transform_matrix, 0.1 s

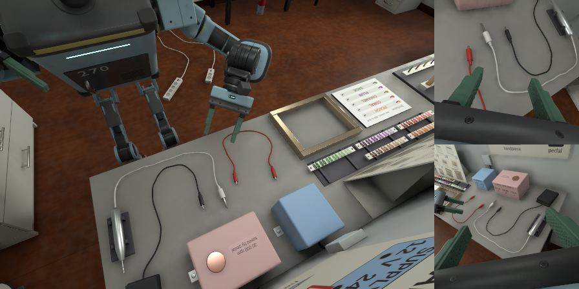R 433 -144 313, 67 58 -46, 64 -77 -3, 110. L 501 230 110, 49 -53 -69, -61 -78 17, 67. Base. Camera 808 72 595, -48 24 -84, 41 91 2
right matrix: 0.368 0.642 0.672 0.433 0.276 -0.766 0.581 -0.144 0.888 -0.028 -0.460 0.313; gripper: 0.110
left matrix: 0.626 -0.605 0.491 0.501 -0.338 -0.779 -0.529 0.230 0.703 0.165 -0.692 0.110; gripper: 0.067
base: 0.000 0.000 0.000

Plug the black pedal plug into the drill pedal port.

right matrix: 0.368 0.643 0.672 0.433 0.276 -0.765 0.581 -0.144 0.888 -0.029 -0.459 0.313
left matrix: 0.693 -0.519 0.499 0.520 -0.317 -0.842 -0.436 0.210 0.647 0.144 -0.749 0.101; gripper: 0.063
